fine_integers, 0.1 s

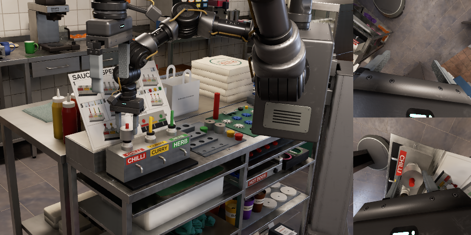R 593 -42 178, 0 0 -100, 100 1 0, 51. L 387 501 523, 0 0 -100, 0 100 0, 110. Base. Camera 23 1252 746, 27 -90 -34, -95 -30 3
59291,-4230,17796,-22115,-22303,-86,5125,38679,50127,52280,-5,-31414,7,11000,0,0,0

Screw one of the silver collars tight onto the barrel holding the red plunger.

59312,-4209,17080,-16988,-26404,-78,4539,38670,50122,52284,-16,-31419,0,11000,0,0,-2
